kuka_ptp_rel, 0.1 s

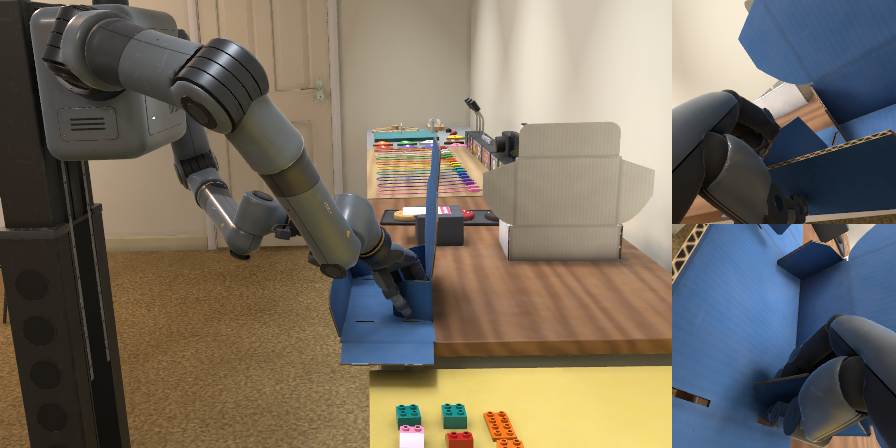R joints 69 51 -115 93 -21 -15 79, 550 -80 800, 37 -12 -92, 36 93 2, 0, tips 16 36 123, 24 50 123, 6 51 123, -13 52 119. L joints -1 32 -61 106 -54 -80 103, 443 126 831, 48 16 -87, -77 -39 -50, 37, tips 16 -22 123, 26 -74 124, 6 -77 124, -15 -77 121. Torso joints 708. Base. Camera 511 -1220 1247, -7 97 -25, 100 6 -4

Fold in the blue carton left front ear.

L: PTP_REL {A1 0.02, A2 0.61, A3 -0.15, A4 0.96, A5 0.79, A6 1.20, A7 -0.81}
L: GRIP(23.9)
L: SET_thumb({thumb_x -0.1, thumb_y -2.0, thumb_z -0.3})
L: SET_index({index_x 0.3, index_y 1.2, index_z -0.4})
